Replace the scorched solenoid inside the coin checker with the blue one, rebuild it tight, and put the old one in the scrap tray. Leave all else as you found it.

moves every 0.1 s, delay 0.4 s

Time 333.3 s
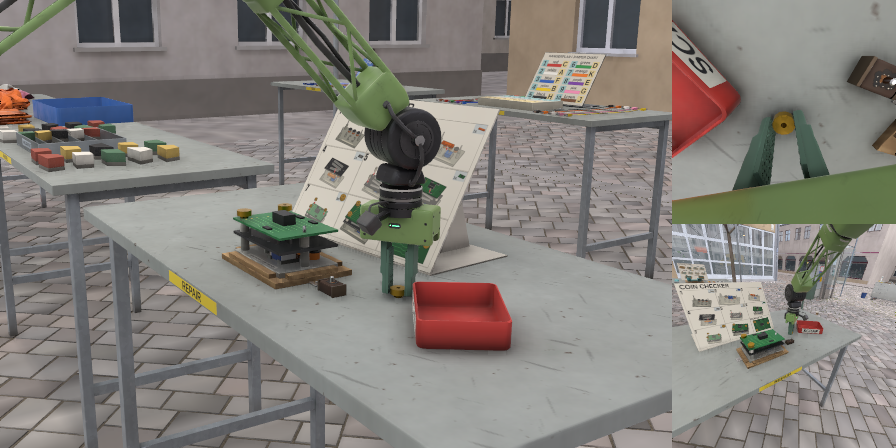C513 R523597537500600500406500534024e443457505

R475470516500460500500
R471470518500459500500
R470472520500459500500
R469475520500460501500
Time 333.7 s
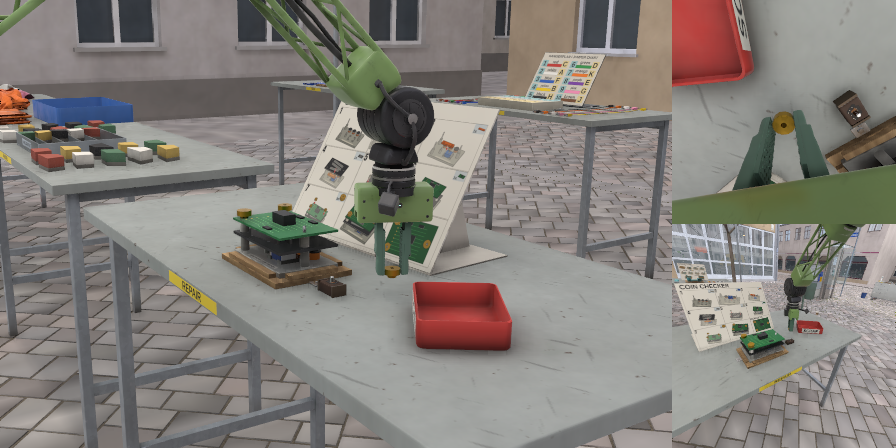C513 R519587540500600500403500476024e436450505

R468476521500460501500
R467478522500460500500
R466481522500459500500
R470486520500459500500
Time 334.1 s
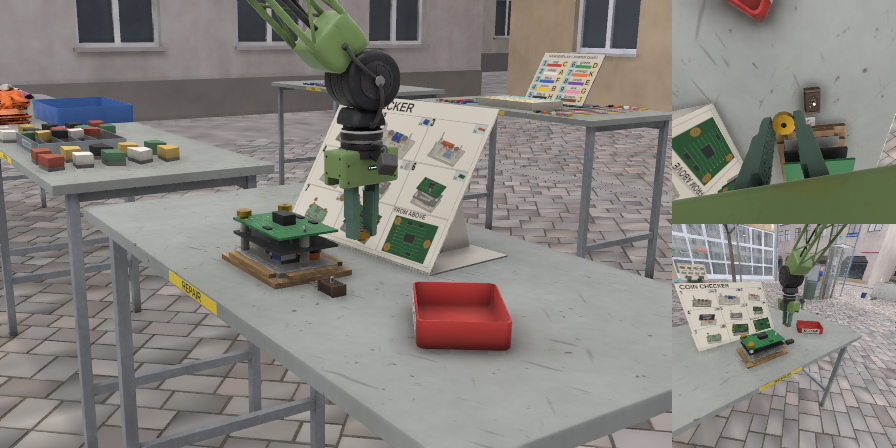C513 R506576548500600500433500426024e425440508

R474491516500460501500
R482499511500460501500
R489504507500462500500
R496505503500476500500
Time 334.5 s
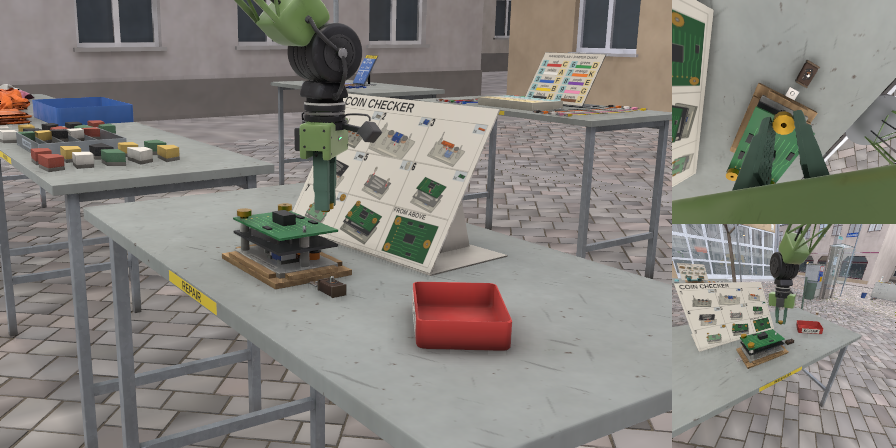C513 R492567558500600500487500401024e414433512

R499502501
hold
R500500500500500500500
hold
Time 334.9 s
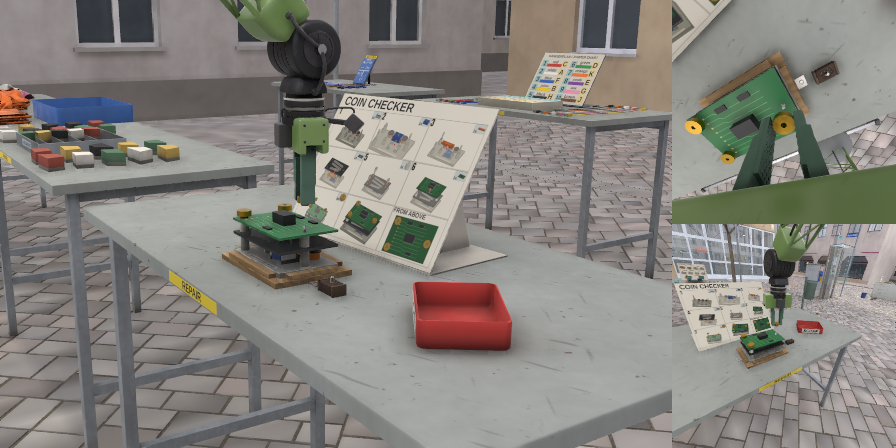C513 R487568561500600500536500407024e411431514

R500501500
R500509500
R500516500
R500518500
R500515500
R500511500
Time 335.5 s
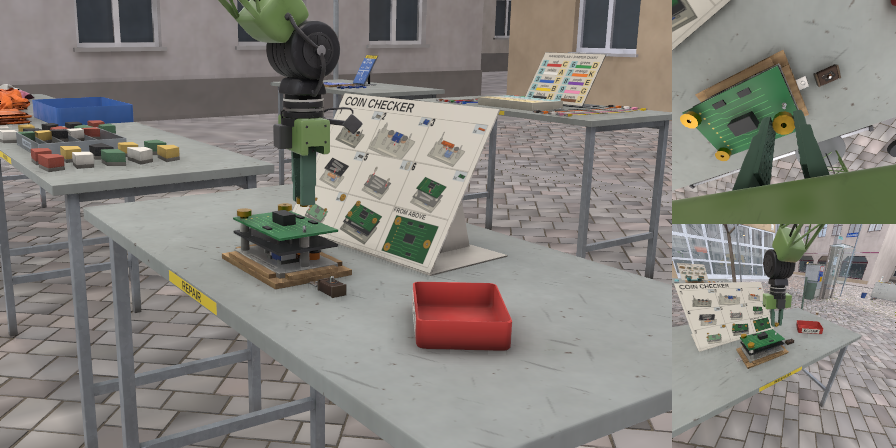C513 R487568561500600500537500407024e411432514

R500508500
R500506499
R500505499
R500503500
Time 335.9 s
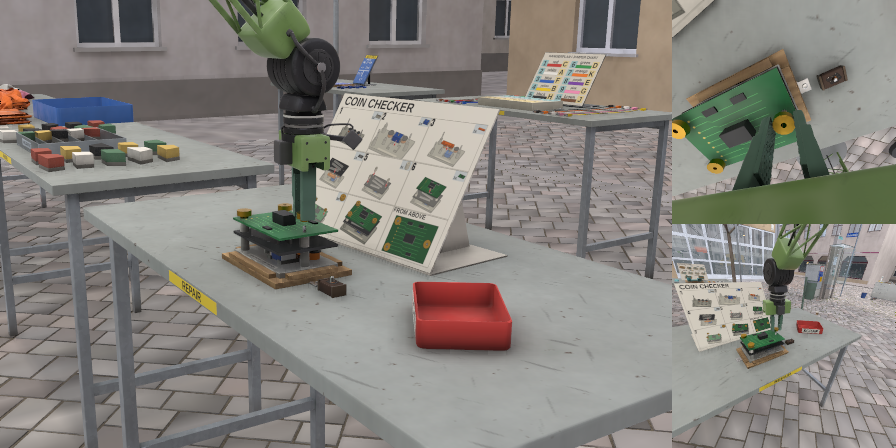C513 R487575561500600500537500407024e414435516

hold
hold
R500502500500517500500
R500502500500534500500
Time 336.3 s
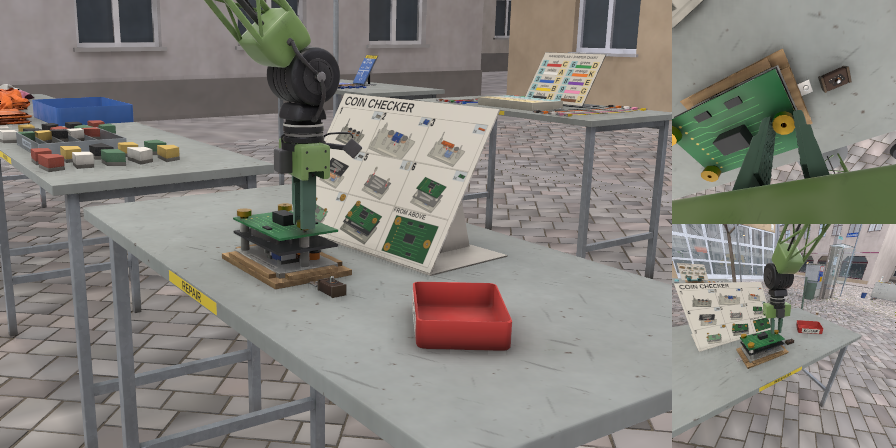C513 R487578561500600500537500407024e415436516

R500502500500541500500
R500502500500541500500
R500502500500542500500
R500502500500542500500
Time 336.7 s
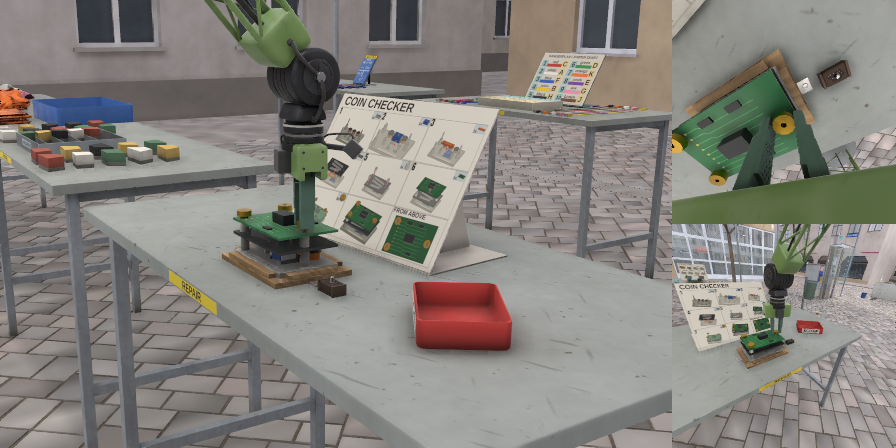C513 R487578561500600500514500401024e415436516

R500502500500542500500
R500502500500542500500
R500502500500542500500
R500502499500542500500
